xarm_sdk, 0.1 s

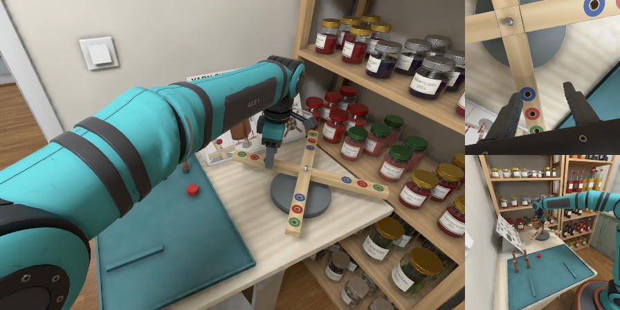R 535 514 146, 0 0 -100, -45 -89 0, 58. Base. Camera 329 -13 596, 14 77 -63, 98 -17 1
arm.set_servo_cartesian([534.8, 514.3, 146.3, 179.9, 0.0, -26.8])
arm.set_gripper_position(445)
base.move(0.0, 0.0, 0.0)

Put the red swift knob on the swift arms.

arm.set_servo_cartesian([473.2, 522.5, 144.5, 179.8, 0.0, -24.0])
